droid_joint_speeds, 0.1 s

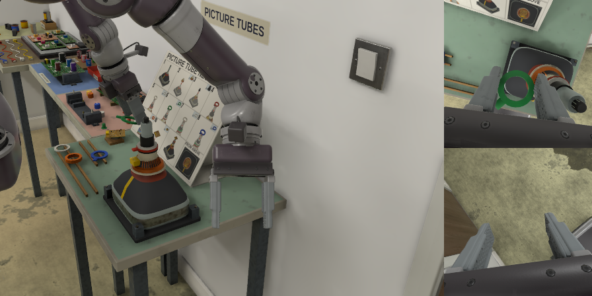R joints 17 21 63 52 139 -61 130, 404 -428 247, -31 -50 -81, -86 51 1, 74. L joints -22 8 53 92 133 -13 72, 443 74 238, 34 4 -94, 9 -100 -1, 49. Torso joints 809. Base. Camera 33 -895 690, 51 73 -46, 83 -56 3

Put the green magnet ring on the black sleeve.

[0.00, 0.00, 0.00, 0.00, 0.00, 0.00, 0.00, 0.22, -0.34, -0.42, 0.33, -0.26, -0.13, -0.48, 0.94, 0.58, 0.000, 0.000, 0.000, 0.00]
